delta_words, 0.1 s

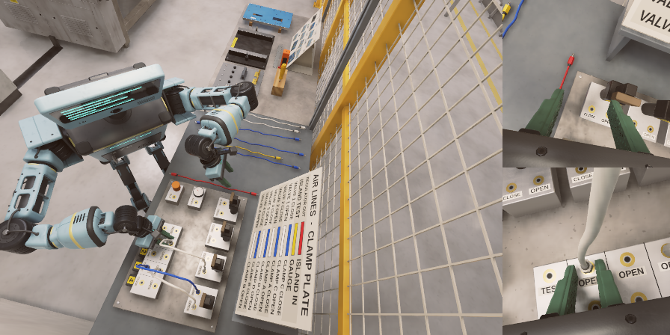R -214 992 240, 55 83 -13, -22 -1 -98, 24. L 5 831 453, 49 87 -4, -9 0 -100, 57. Base. Camera 1062, 10 85 52, 99 -11 0

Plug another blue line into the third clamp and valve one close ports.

R left 7 up 6 away 1 tipaway 0 open 6 L right 0 tipaway 0 B500500500
